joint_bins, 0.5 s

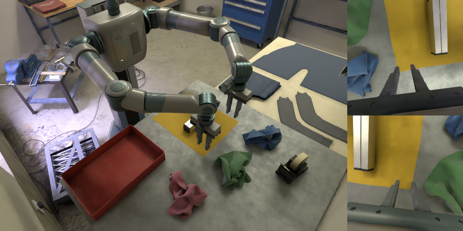R joints 89 13 -90 54 -91 89 -49, 774 -103 46, 0 0 -100, 100 1 0, 36. L joints 94 16 -96 59 -84 88 -47, 764 125 72, -1 0 -100, -100 0 1, 35. Torso joints 659. Base. Camera 1134 -585 887, -51 45 -73, 70 71 -5

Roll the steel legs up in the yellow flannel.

125 128 127 128 126 125 128 71 119 125 126 123 124 120 126 69 128 128 128 128
